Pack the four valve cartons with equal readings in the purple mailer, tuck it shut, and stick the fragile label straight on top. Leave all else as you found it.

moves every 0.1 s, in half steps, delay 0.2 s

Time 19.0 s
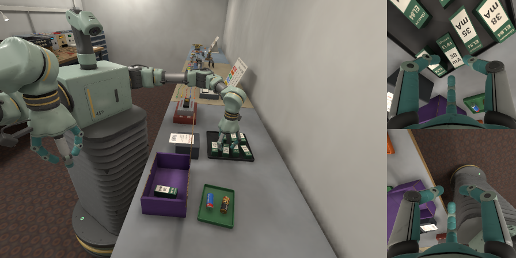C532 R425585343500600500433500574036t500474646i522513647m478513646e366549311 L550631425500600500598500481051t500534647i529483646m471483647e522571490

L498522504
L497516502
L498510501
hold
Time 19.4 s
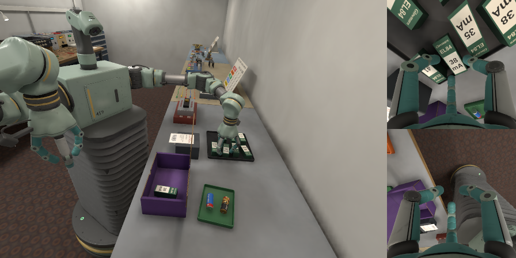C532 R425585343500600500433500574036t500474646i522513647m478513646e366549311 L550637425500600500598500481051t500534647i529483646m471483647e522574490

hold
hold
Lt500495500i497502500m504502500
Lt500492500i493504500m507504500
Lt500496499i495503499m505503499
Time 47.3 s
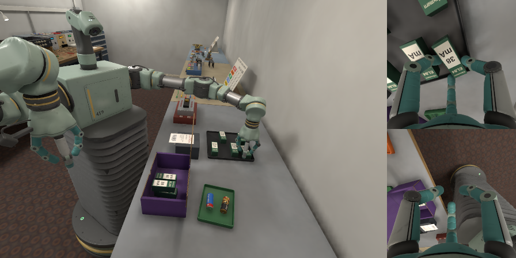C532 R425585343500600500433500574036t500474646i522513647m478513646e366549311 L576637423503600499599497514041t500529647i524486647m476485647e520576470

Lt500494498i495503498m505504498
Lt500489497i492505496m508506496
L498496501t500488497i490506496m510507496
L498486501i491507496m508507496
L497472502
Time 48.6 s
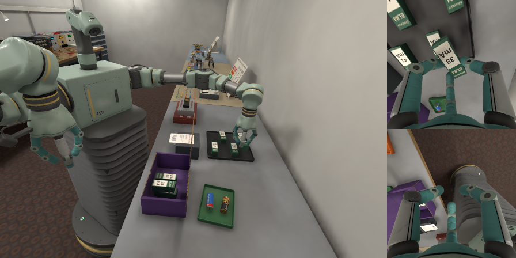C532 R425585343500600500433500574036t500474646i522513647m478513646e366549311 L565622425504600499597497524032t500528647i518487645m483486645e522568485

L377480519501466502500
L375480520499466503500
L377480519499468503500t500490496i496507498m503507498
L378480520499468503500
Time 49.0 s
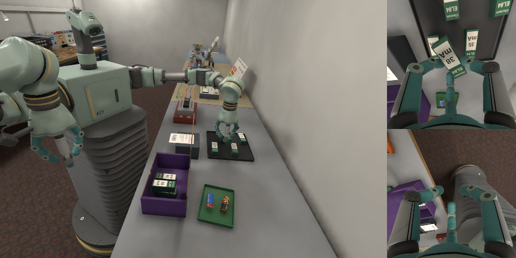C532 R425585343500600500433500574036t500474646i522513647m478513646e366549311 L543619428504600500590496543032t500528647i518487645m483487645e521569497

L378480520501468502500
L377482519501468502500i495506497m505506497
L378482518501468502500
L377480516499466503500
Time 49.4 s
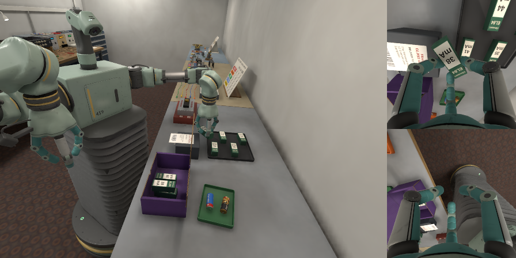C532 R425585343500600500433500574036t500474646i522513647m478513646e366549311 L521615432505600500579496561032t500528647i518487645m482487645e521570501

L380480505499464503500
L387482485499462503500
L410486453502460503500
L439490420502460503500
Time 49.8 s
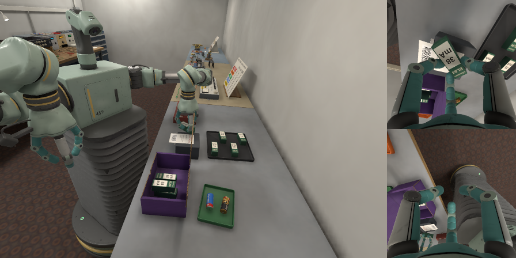C532 R425585343500600500433500574036t500474646i522513647m478513646e366549311 L499612434504600501563497577031t500528647i517487645m483487644e522571494

L466494395501462502500
L483496383500466500500
L492498379500468500500
L497498379498468501500
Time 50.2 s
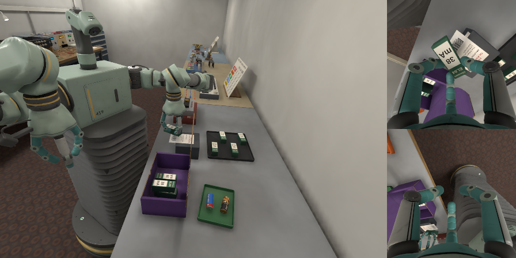C532 R425585342500600500433500574036t500474646i522513647m478513646e366549311 L488611415503600503540496592031t500528647i517487645m483487644e520572472

L498498381497468499500
L498496381497468499500
L498496390497470499500
L499498406497474499500
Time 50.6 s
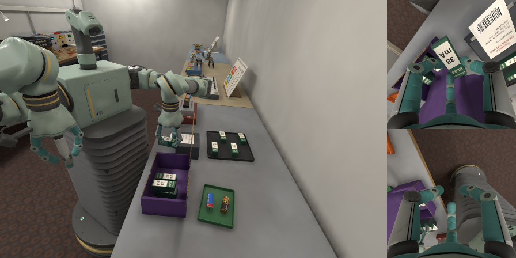C532 R425585342500600500433500574036t500474646i522513647m478513646e366549311 L488611395502600503523496597031t500528647i517487645m483487644e514571452

L500498433499482498500
L500496461499488498500
L499496482
hold
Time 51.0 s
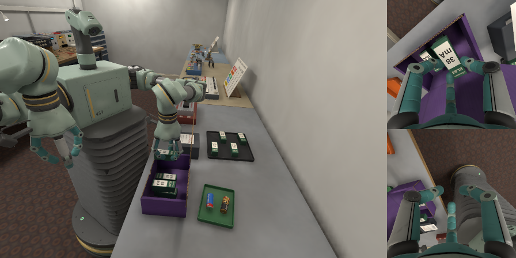C532 R425585342500600500433500574036t500474646i522513647m478513646e366549311 L488611378502600504507496600031t500528647i517487645m483487644e507569441

hold
L499498503498500501500
hold
hold
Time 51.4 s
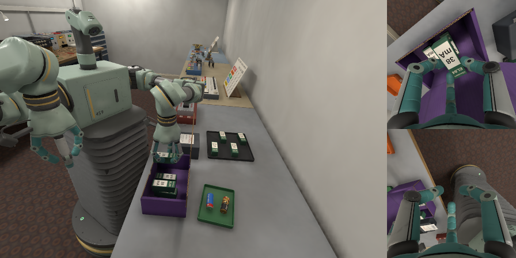C532 R425585342500600500433500574036t500474646i522513647m478513646e366549311 L488611377502600503506497600031t500528647i517487645m483487644e507569440

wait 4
L502496503
hold
hold
hold
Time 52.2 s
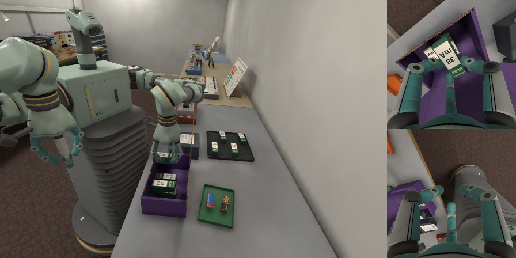C532 R425585342500600500433500574036t500474646i522513647m478513646e366549311 L488610377502600503506497600031t500528647i517487645m483487644e507569440

L504534502
L508568502500498500500
L508594502
L506588503
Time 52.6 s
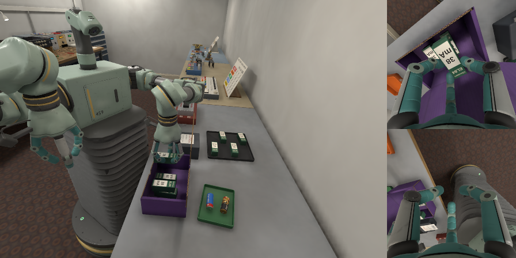C532 R425585342500600500433500574036t500474646i522513647m478513646e366549311 L488614377502600503505497600031t500528647i517487645m483487644e508574441

L502568503
L499542503
L497518502
hold
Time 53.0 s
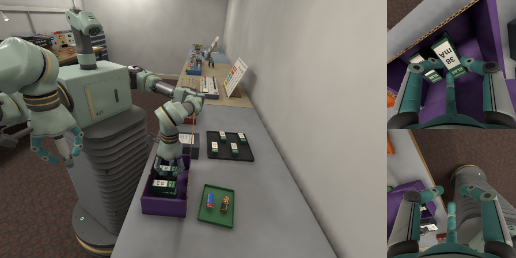C532 R425585342500600500433500574036t500474646i522513647m478513646e366549311 L490629377501600503505497600031t500528647i517487645m483487644e508584442

hold
hold
Lt500493497i497505498m504505498
Lt500498499i499502499m501502499
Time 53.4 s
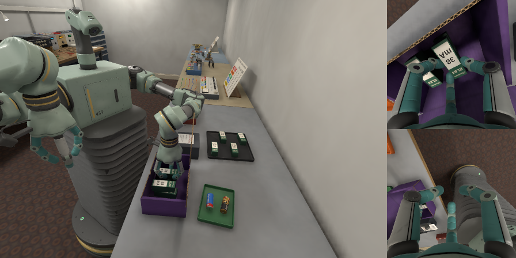C532 R425585342500600500433500574036t500474646i522513647m478513646e366549311 L489631377502600503505497600031t500528647i517487645m483487644e508584441

Lt500501500i501500500m499500500
Lt500502500i502499500m498499500
Lt500503500i503498500m497498500
Lt500504500i504498500m496498500
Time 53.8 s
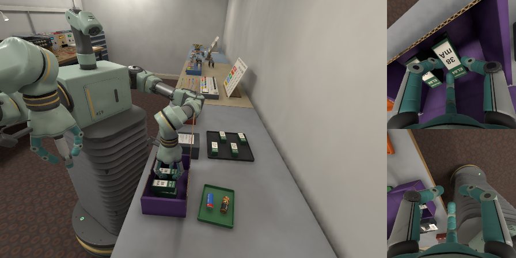C532 R425585342500600500433500574036t500474646i522513647m478513646e366549311 L489631377502600503505497600034t500530647i518486645m482486645e508584441

Lt500506500i510496501m491497501
Lt500503500i509497502m491497502
Li508498502
Lm496499501
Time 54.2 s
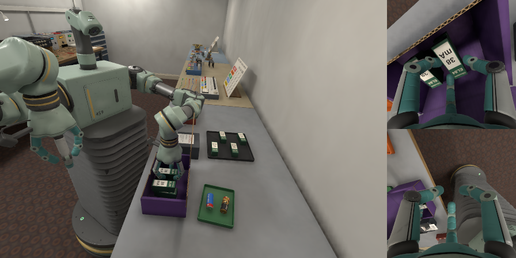C532 R425585342500600500433500574036t500474646i522513647m478513646e366549311 L489631377502600503505497600048t500535647i526483645m475483645e508584442

Lm498500500
L499494503m498500500
L499488503i501500500
L499468503
L498442504
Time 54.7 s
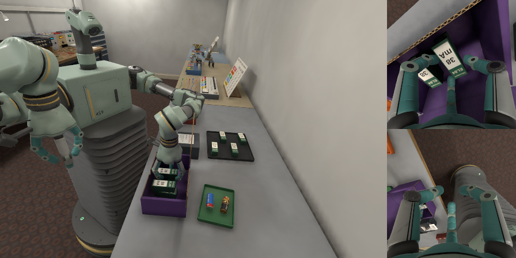C532 R425585342500600500433500574036t500474646i522513647m478513646e366549311 L489630377502600503505497600053t500535647i530482647m470482646e508584442

L495412503499502498500
L492398502497504499500
L488412500494514497500
L485440497488526495500
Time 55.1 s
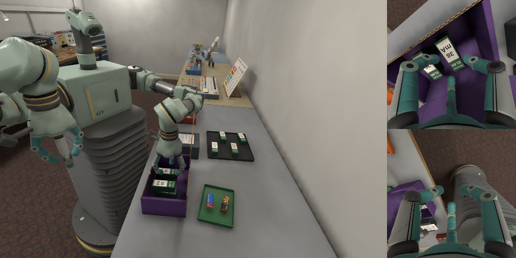C532 R425585342500600500433500574036t500474646i522513647m478513646e366549311 L489619377502600503505497600054t500535647i530482647m470482646e508574441

L484466496486534492500
L484480496484536493500
L484486496484536493500e505510509
L484488496484538493500e506516506
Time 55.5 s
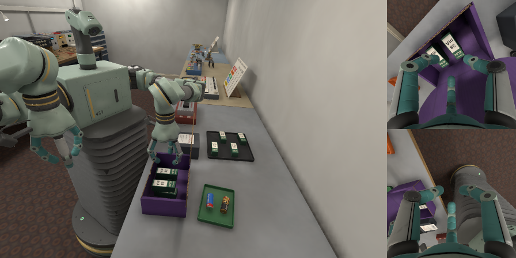C532 R425585342500600500433500574036t500474646i522513647m478513646e366549311 L486609375505600495522504598054t500535647i530482647m470482646e508569442

L483488494484538493500e505514509
L484484493482536492500
L484492496484536493500
L485484495484536493500
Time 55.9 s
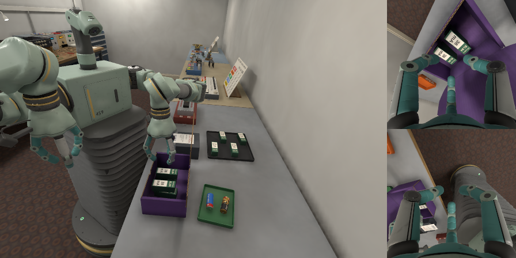C532 R425586342500600500433500574036t500474646i522513647m478513646e366550311 L483607373507598481547513587054t500535647i530482647m470482646e509571444

L484486496484536493500
L484488496484536493500
L486490496485532495500
L489490497488524495500
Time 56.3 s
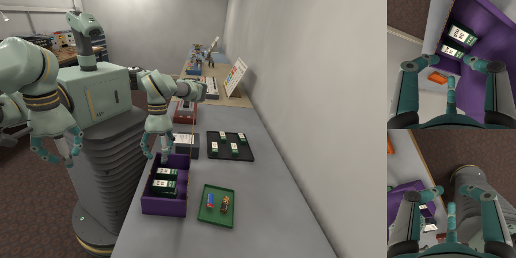C532 R425585342500600500433500574036t500474646i522513647m478513646e366550311 L480605371506595470567518572054t500535647i530482647m470482646e511572446

L493494500492514498500
L497496502
hold
hold
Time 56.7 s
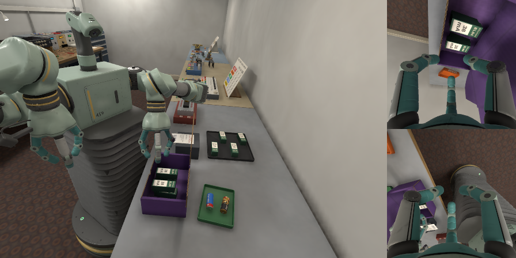C532 R425585342500600500433500574036t500474646i522513647m478513646e366550311 L479604371505593464575521563054t500535647i530482647m470482646e511574447

B500498502
B500491508
B500481517
B500471526
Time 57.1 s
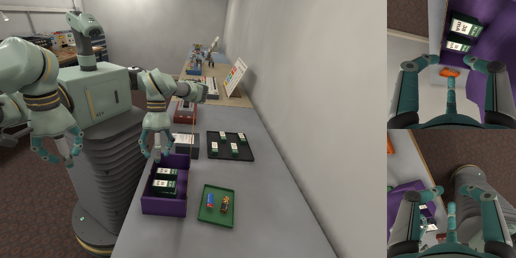C532 R425585342500600500432500574036t500474646i522513647m478513646e367550310 L479604371505593464574521563054t500535647i530482647m470482646e511574447

B501463534
B501455541
B501448547
B502443551
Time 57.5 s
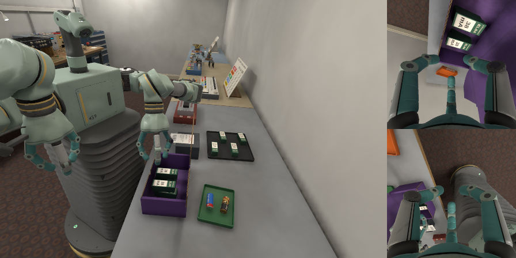C532 R428585333500600500426500567036t500474646i522513647m478513646e372550295 L478604366508593464568521570054t500535647i530482647m470482646e503574445

B503440554
B503438556
B502437557
B502439556
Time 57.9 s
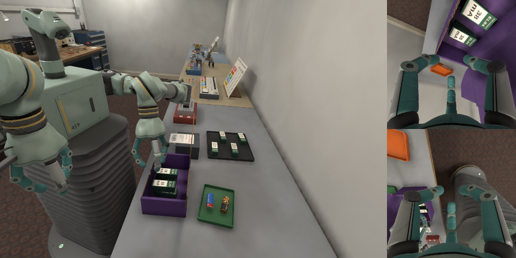C532 R433585317500600500416500554036t500474646i522513647m478513646e385550272 L478604358514593466556521580054t500535647i530482647m470482646e490574441

B502442553
B502447548
B501453543
B501460536
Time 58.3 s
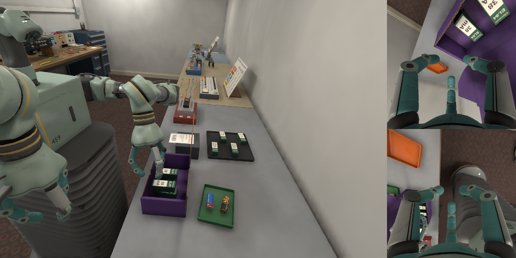C532 R443585302500600501408500539036t500474646i522513647m478513646e401549251 L480604350519593469541521589054t500535647i530482647m470482646e478574435

B501468529
B500478520
B500488512
hold
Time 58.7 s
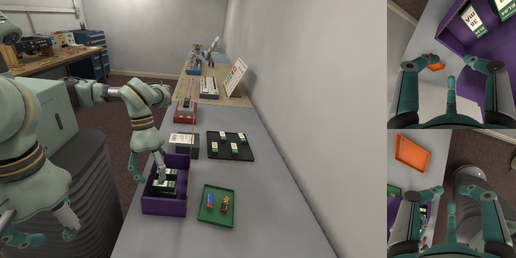C532 R448586296500600501405500532036t500474646i522513647m478513646e412549241 L481604347522593471535521592054t500535647i530482647m470482646e472574430

hold
hold
hold
hold
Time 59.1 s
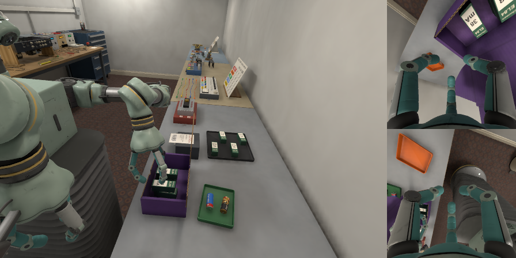C532 R448585297500600500405500531036t500474646i522513647m478513646e413549240 L481604348522593471534521592054t500535647i530482647m470482646e471574430

hold
hold
hold
R512490522500498500500t500503500i498498500m502498500 L502494524498508496500t500497500i497502500m502502500
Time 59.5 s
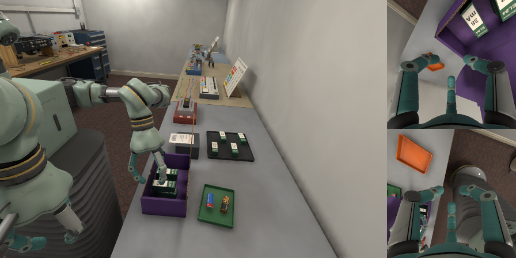C532 R448585296500600501405500531036t500474646i522513647m478513646e413550240 L481604347522593471534521592054t500535647i530482647m470482646e471574430

R530482542500496500500t500504499i495497498m505497498 L508490546494518492500t500488500i490506500m509506500
R550472570500492500500t500503500i498499500m502499500 L515486574492528488500m510506500
R563468590498490500500t500504499i493496498m506497498 L519484590490534486500t500498499i496502499m503502499
R569466598500490500500t500499501i501501501m499501501 L521482598490538486500t500494498i492505497m508504498
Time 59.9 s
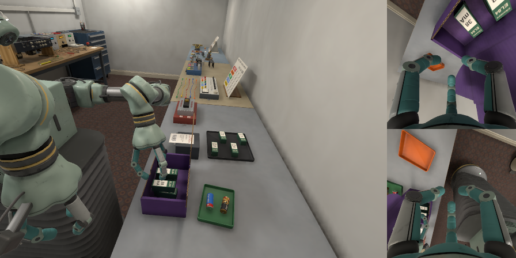C532 R453583302500600501404500529029t500477646i519511646m481511646e420546245 L483602354523591466543521587038t500526647i523486647m476486646e470575439

R569466598500490498500t500499501m499500501 L521482598488540486500t500499500i498501500m501500500
R567464596500490498500i503502501 L519482596488540484500t500494499i495503498m505503499
R567464596500490498500 L519482596490538484500t500494498i493504497m507504497
R569464598500492500500 L519482598490538484500t500501500i500500501m500500501
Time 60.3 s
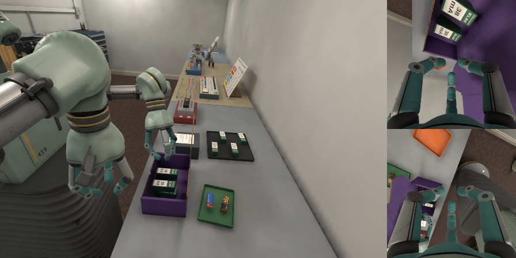C532 R466577320500600500403500523030t500477647i519511647m481511646e435539261 L487600371521586454566522572029t500523646i519489646m480488646e465580460

R569464597500492500500 L521482598490538484500t500499500i498502500m502501500
R569466598500490498500 L523482596488540484500t500504502i505497502m496498502
R569466596500490498500 L523482596488540484500i504498501
R571468593500490498500 L521482596490540484500
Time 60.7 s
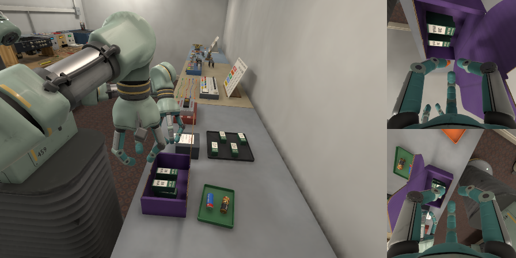C532 R479571338499600500401499517030t500477647i520512647m480511647e445532281 L491596389517581444583519552024t500521645i516491645m483490645e455583478

R573468591500490498500 L521482594490538484500i502499501m499499501
R577474589500490498500 L523482588490538484500
R579480585502490498500 L529484580490538484500
R573488571502492498500 L540486564490540482500
